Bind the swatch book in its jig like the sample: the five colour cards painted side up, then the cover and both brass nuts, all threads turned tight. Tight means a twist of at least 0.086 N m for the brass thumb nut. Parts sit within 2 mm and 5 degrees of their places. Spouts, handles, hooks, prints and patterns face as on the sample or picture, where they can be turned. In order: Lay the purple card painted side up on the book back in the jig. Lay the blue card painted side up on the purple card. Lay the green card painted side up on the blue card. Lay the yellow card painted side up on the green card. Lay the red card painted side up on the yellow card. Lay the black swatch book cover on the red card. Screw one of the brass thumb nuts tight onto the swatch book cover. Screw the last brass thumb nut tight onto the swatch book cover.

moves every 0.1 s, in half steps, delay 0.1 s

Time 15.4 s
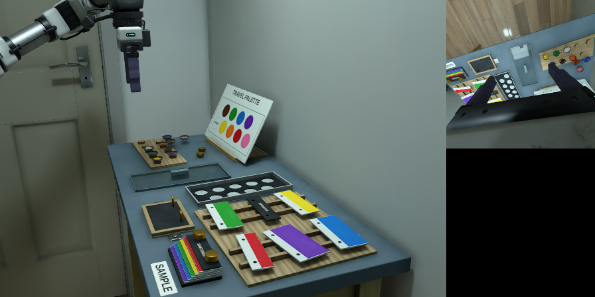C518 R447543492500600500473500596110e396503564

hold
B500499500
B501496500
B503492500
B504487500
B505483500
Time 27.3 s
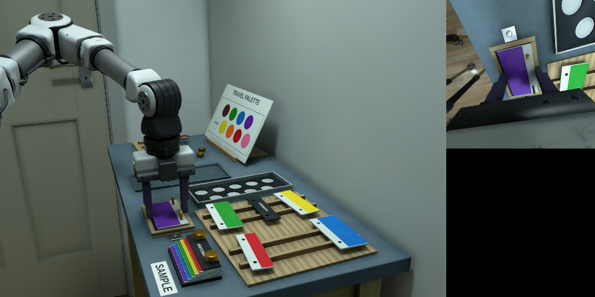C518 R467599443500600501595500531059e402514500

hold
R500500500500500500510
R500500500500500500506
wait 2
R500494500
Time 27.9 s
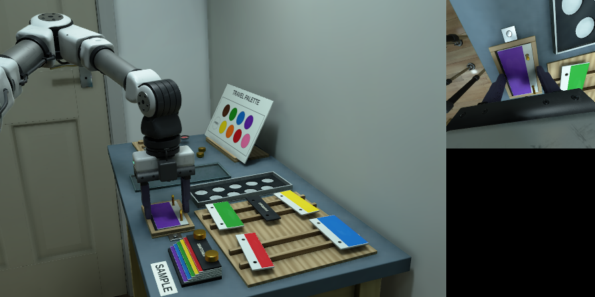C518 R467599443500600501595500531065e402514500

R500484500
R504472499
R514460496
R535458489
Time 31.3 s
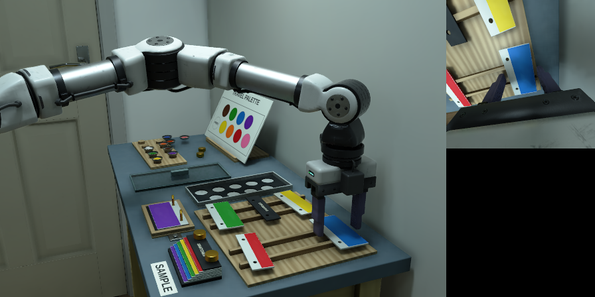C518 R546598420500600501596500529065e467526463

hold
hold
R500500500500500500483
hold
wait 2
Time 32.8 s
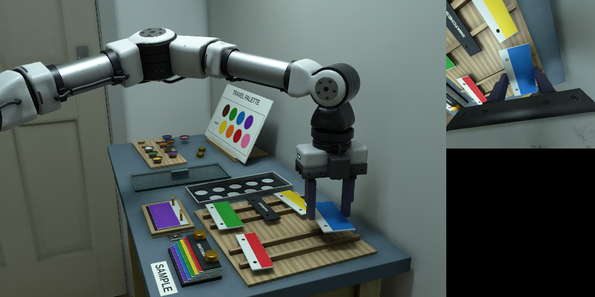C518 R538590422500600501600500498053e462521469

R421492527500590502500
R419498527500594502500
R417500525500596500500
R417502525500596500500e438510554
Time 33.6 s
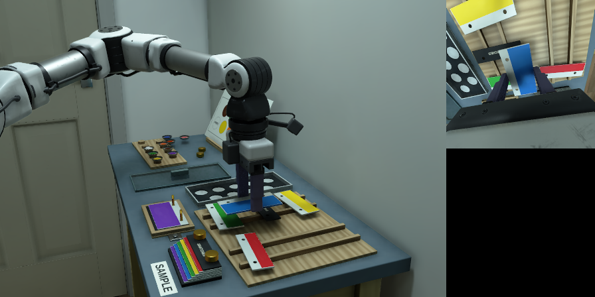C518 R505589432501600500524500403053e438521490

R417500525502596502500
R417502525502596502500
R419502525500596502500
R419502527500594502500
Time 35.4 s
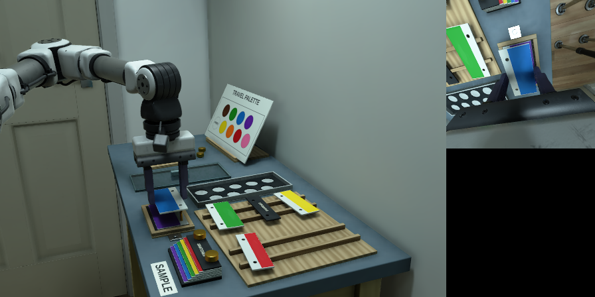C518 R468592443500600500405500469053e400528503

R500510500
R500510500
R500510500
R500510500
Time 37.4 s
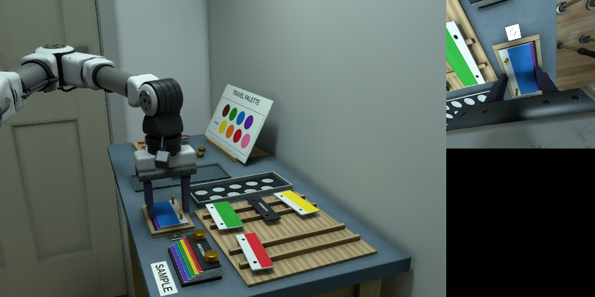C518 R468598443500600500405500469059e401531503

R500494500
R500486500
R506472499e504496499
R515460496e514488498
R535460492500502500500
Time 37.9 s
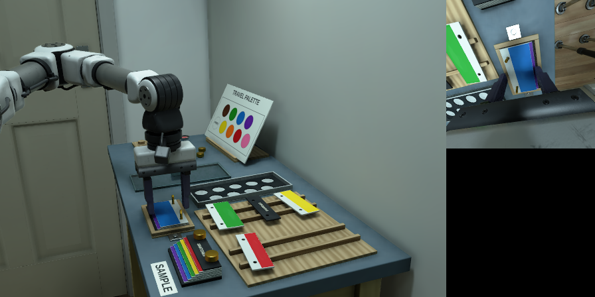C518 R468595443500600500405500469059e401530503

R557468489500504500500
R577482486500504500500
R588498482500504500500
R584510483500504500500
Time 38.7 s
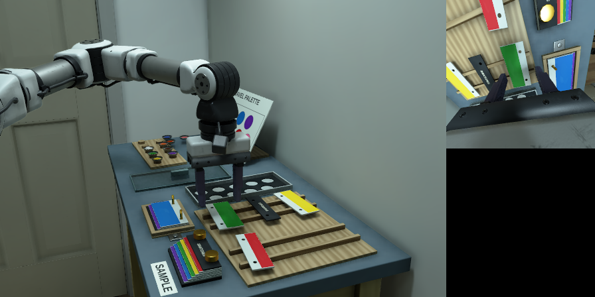C518 R495592438500600500404500473059e427529497

hold
R500500500500502500500
hold
hold
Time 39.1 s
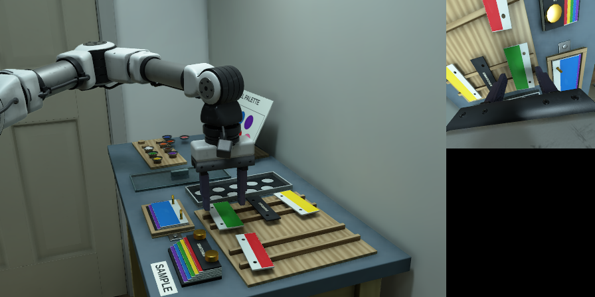C518 R496593438500600500403500474059e427529497

R498512500
R498522500
R498520500
R500514500
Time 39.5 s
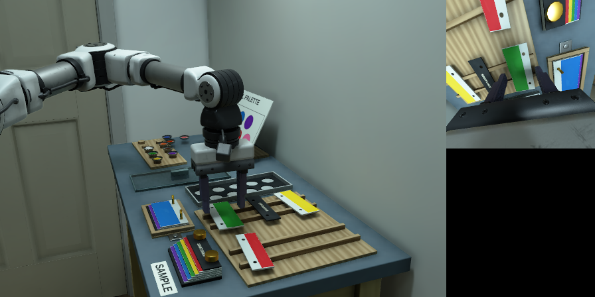C518 R495596438500600500403500474059e427531497

R500510500
R500510500
hold
hold
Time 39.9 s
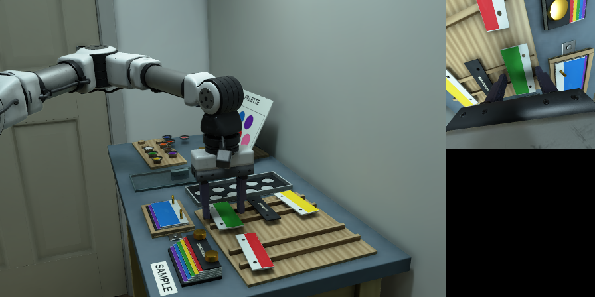C518 R495598438500600500403500474059e427532497

hold
R500500500500500500482
hold
hold
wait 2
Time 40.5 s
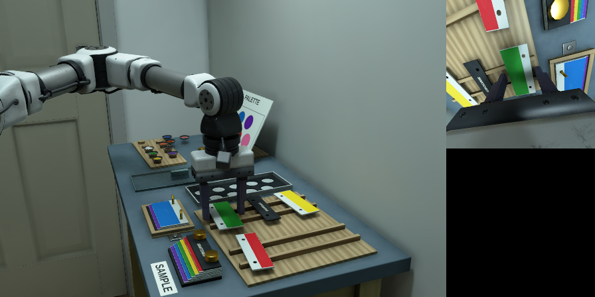C518 R495598438500600500403500474054e427532497

hold
R500494500
R500486500500498500492
R498474502500490500500
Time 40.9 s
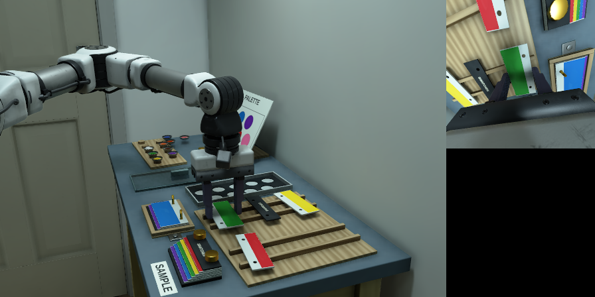C518 R495597438500600500403500474047e427531497

R494464503500478500500
R486462502500456500500
R480470503500434502500
R476480504500418502500e481484505
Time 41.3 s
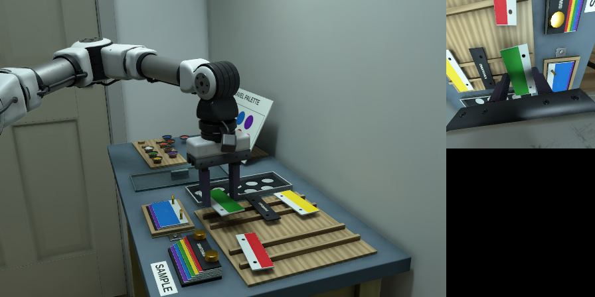C518 R493589439500600500416500445047e424526497

R473492506500408500500e477488506
R473500506500404500500e475486506
R471500507500402500500e473486506
R470500505500402502500
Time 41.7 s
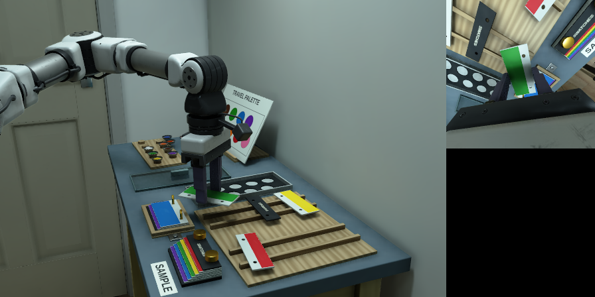C518 R488588440500600500462500407047e420524499

R473500506500402500500
R473502506500402500500
R471500507500400500500
R472500504500400502500
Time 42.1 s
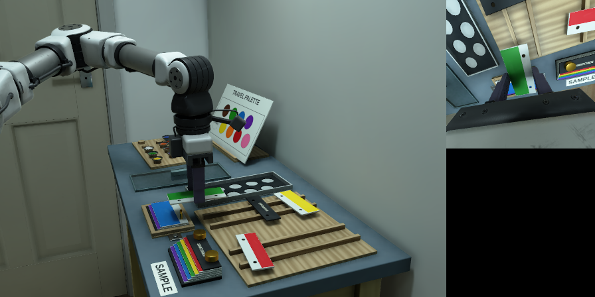C518 R481588441500600500534500406047e414520500

R473500506500402502500
R473500506502402500500e474480500
R471500507502402500500
R472502504500404500500
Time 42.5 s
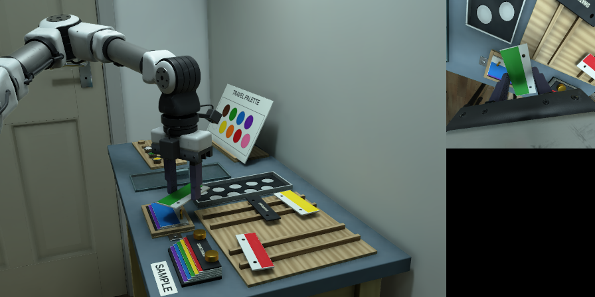C518 R475588442500600500588501452047e408515500

R474504504500406500500
R477506506500416500500
R481508505500434500500
R486510502500456500500
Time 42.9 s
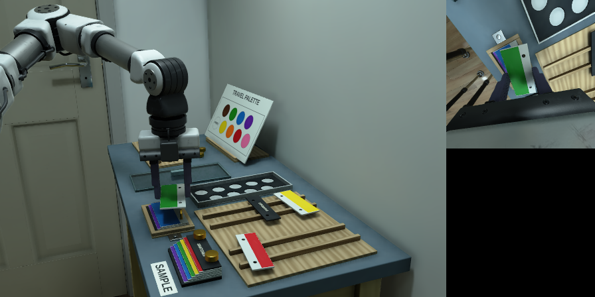C518 R470589443500600500599500515047e403510499

R494508501502476500500
R498506500
R500502500500498500500
hold
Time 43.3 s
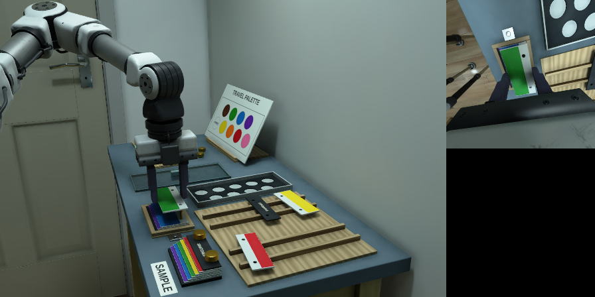C518 R469591444500600501595500531047e402508498

hold
R500502500
R500504502
R500508502
R500510500e501514506
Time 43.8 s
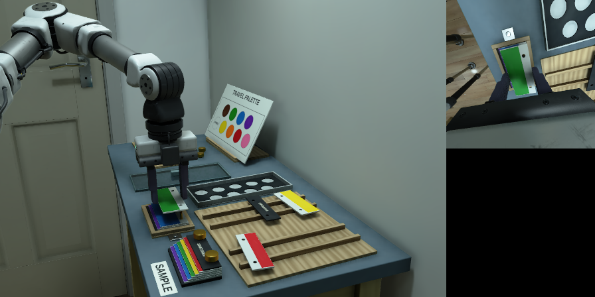C518 R469591444500600501595500531047e402509499

R500510500e501514506
R500510500e504508501
R500512500e502504502
R500512500
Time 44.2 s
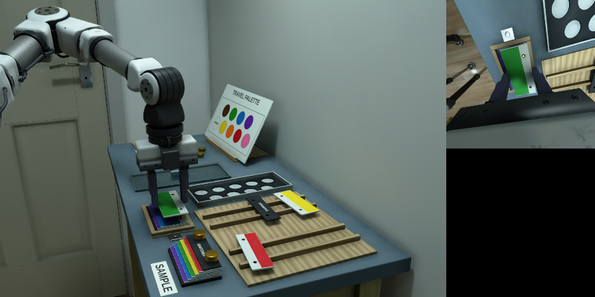C518 R469594444500600501595500531047e402511499

R500512500
R500510500
R500510500
R500510500
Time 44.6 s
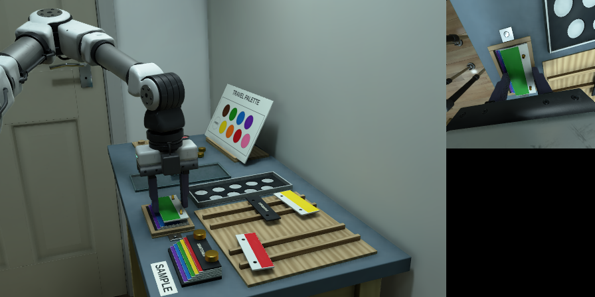C518 R469596444500600501595500531047e403512500

R500508500
hold
R500502500
hold
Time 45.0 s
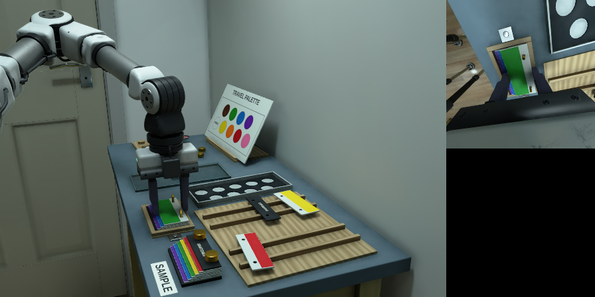C518 R469597444500600501595500531047e403513500

hold
R500500500500500500510
R500500500500500500506
hold
hold
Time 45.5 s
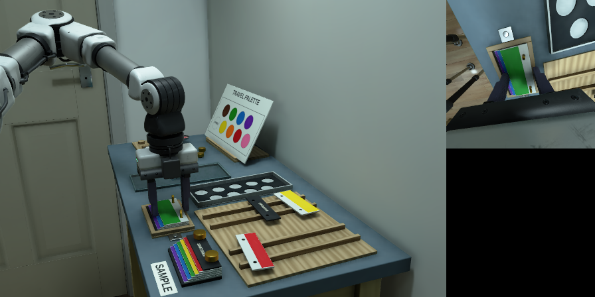C518 R469598444500600501595500531056e403513500

R500494500
R500486500
R506474501
R516464501
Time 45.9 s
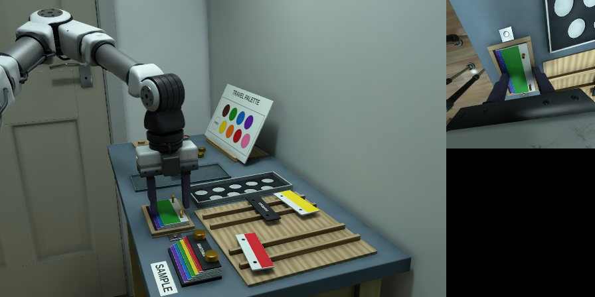C518 R469596444500600501595500531053e403512500

R537464504500498500500
R562470507
R582482507500496500500
R599492509500496500500
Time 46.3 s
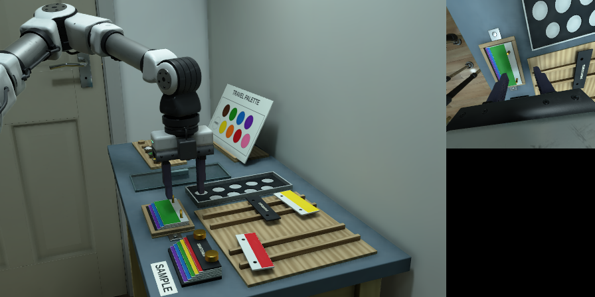C518 R481588445500600501595500533053e411509497

R607498510500496498500
R609500509500496498500
R607500512500496498500
R607500512500496498500e577524472
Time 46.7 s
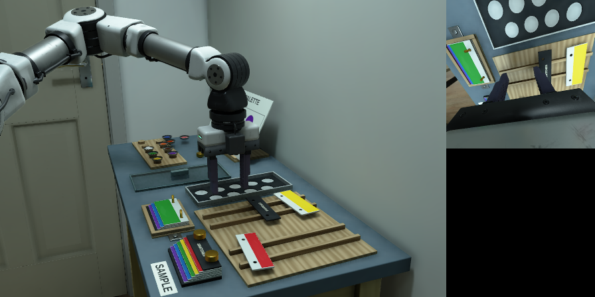C518 R504588447500600500594500535053e428512493

R607502512502496500500e578528468
R605508510502496500500
R592514508500496498500
R572518509
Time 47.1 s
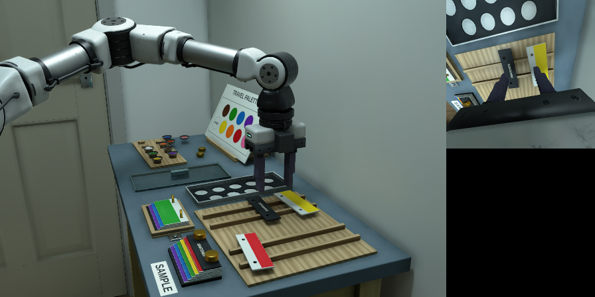C518 R524589449499600501593501538053e441517487

R548516507502498498500
R525514502
R510510500
hold
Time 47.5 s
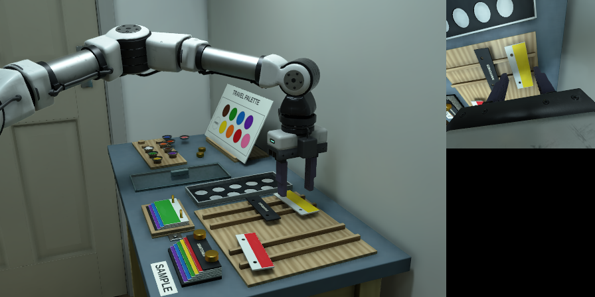C518 R532593450500600501592500539053e449521482

hold
hold
R498512500
R498522500
R498522502
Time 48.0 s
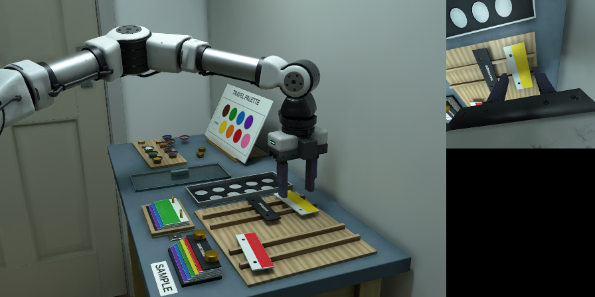C518 R532594450500600501592499539053e449522482

R500514500
R500512500
R500512500
hold
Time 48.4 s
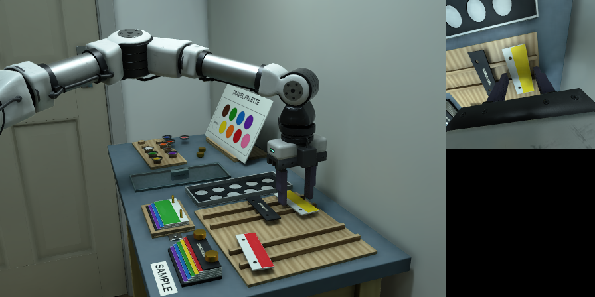C518 R532598451500600501592499539053e449524482

hold
hold
R500500500500500500483
hold
hold
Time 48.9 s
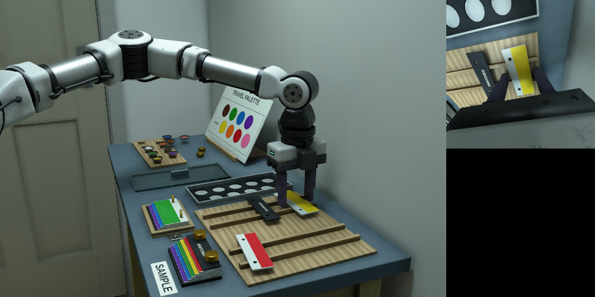C518 R532598451500600501592499539053e449524483

hold
hold
hold
R500494500500500500492
R500486500
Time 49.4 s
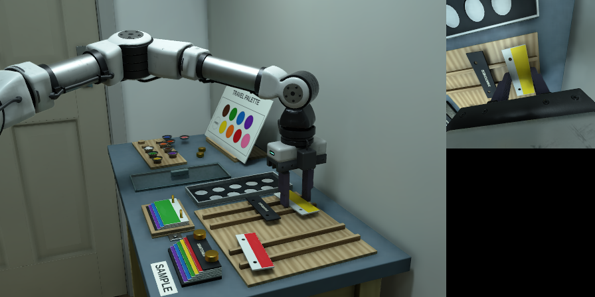C518 R532598451500600501592499539041e449524483

R494474499500510500500
R484464499500524500500
R469462497500544500500
R455470495500566500500
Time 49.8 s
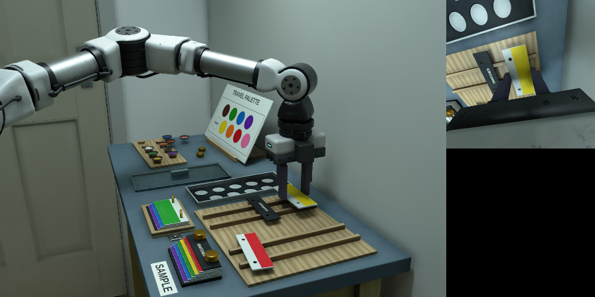C518 R531593450500600501595499531041e448521483

R443482495500584500500
R436492494500592500500
R434498494500596502500
R434500494500600502500
